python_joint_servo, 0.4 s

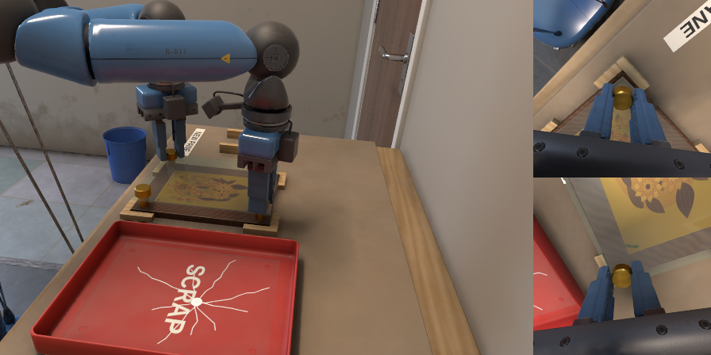R joints -17 26 65 0 -91 27, 569 -70 63, 0 0 -100, 18 98 0, 24. L joints -26 -3 104 0 -101 -27, 382 69 63, 0 0 -100, 80 60 0, 23. Torso joints 803. Base. Camera 622 -622 401, -8 88 -47, 99 11 5
right.servo_j([-0.291, 0.455, 1.134, 0.000, -1.593, 0.467])
right.gripper.move(0.024)
left.servo_j([-0.454, -0.059, 1.819, -0.002, -1.757, -0.467])
left.gripper.move(0.023)
torso.move(0.803)
base.move(0.000, 0.000, 0.000)

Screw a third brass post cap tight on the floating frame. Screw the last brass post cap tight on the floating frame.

right.servo_j([-0.290, 0.455, 1.136, 0.002, -1.594, 1.250])
right.gripper.move(0.016)
left.servo_j([-0.450, -0.063, 1.822, 0.001, -1.755, -1.256])
left.gripper.move(0.013)
